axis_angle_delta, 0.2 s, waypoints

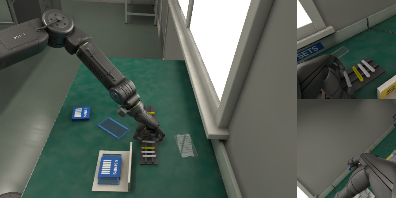R 486 -30 322, -15 98 -10, 98 16 8, 81, tips 13 -10 103, 18 89 104, 3 90 105, -11 90 102, -24 88 86. L 308 654 14, 27 -21 -94, -62 -79 0, 30, tips 13 -10 91, 13 -69 91, 5 -36 62, -8 -33 55, -18 -32 50. Base. Camera 740 303 630, -63 49 -61, 58 81 5

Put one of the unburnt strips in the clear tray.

right position: 0.0 0.0 0.0; rotation: 0.70 -0.71 0.01 0.1
left position: 0.0 0.0 -0.2; gripper: 3.0; thumb: 0.0 0.0 0.0; middle: 0.0 0.0 0.1; ring: 0.0 0.0 0.0; little: 0.0 0.0 0.0
base: 0.0 0.0 0.0
